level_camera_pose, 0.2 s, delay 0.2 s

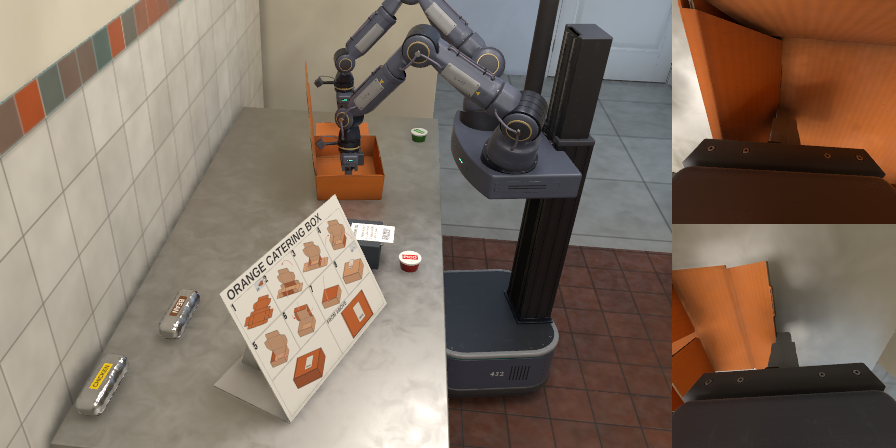R 41 988 2152, 0 100 0, -5 0 100, 0. L 55 1031 1763, 1 98 -18, -5 18 98, 0. Base. Camera 1046, 1 55 83, 100 -2 0
R510747788500600500495500600000 L514758691501598482495518598000 B500500500

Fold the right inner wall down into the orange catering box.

R510738779500600500495500600000 L514759691501598483495518598000
